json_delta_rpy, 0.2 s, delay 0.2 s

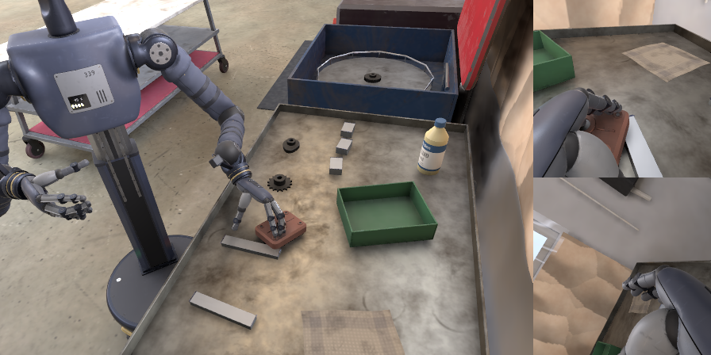R 486 -54 297, 16 98 8, 98 -15 -10, 96, tips 15 -12 123, 21 106 124, 4 106 125, -13 107 122, -28 104 102. L 572 285 50, 52 -39 -76, -69 -71 -11, 96, tips 15 12 123, 21 -106 124, 8 -110 124, -7 -116 118, -28 -105 102. Camera 1214 63 787, -71 29 -64, 43 90 -7

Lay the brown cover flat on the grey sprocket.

{"right": {"position": {"x": 0.0, "y": 0.1, "z": 0.0}}, "left": {"position": {"x": 0.7, "y": 4.7, "z": 20.6}, "rotation": {"roll": 0.6, "pitch": 0.2, "yaw": -2.2}, "middle": {"middle_x": -1.7, "middle_y": 1.6, "middle_z": 0.2}, "ring": {"ring_x": -1.8, "ring_y": 4.7, "ring_z": 0.8}}}
